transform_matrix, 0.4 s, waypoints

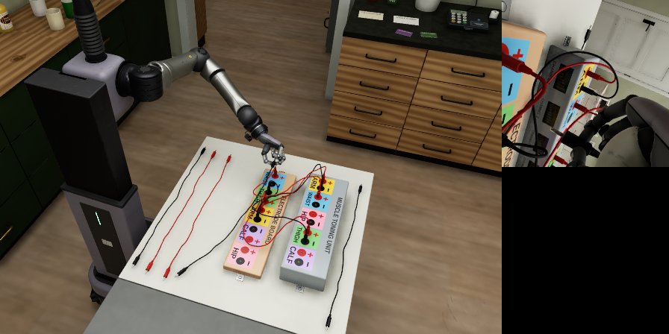R 119 -593 129, -80 -28 -53, 33 -95 0, 1, tips 15 28 90, 16 47 91, 6 38 52, -8 37 47. Base. Camera -942 -895 1185, 68 25 -69, 35 -94 1
matrix: 0.504 0.327 -0.799 0.119 0.177 -0.945 -0.275 -0.593 -0.845 -0.003 -0.534 0.129; gripper: 0.001; thumb: 0.015 0.028 0.090; index: 0.016 0.047 0.091; middle: 0.006 0.038 0.052; ring: -0.008 0.037 0.047
base: 0.000 0.000 0.000

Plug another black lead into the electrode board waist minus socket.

matrix: 0.500 0.337 -0.798 0.119 0.182 -0.942 -0.283 -0.593 -0.846 -0.003 -0.532 0.133; gripper: 0.000; thumb: 0.016 0.040 0.084; index: 0.018 0.035 0.084; middle: 0.005 0.037 0.053
